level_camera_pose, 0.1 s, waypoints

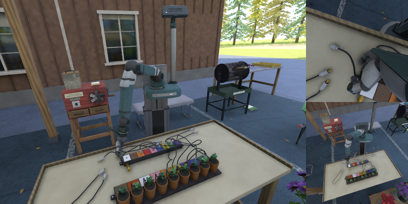R -268 676 774, -13 57 -81, -12 80 59, 27, tips 16 18 106, 16 76 107, 6 43 74. Base. Camera 712, -2 37 93, 100 5 0
R433669444487557419488580559027t500500500i500500500m500500500 B500500500

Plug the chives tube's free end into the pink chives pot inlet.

R433667446487557419488580559027m500501500
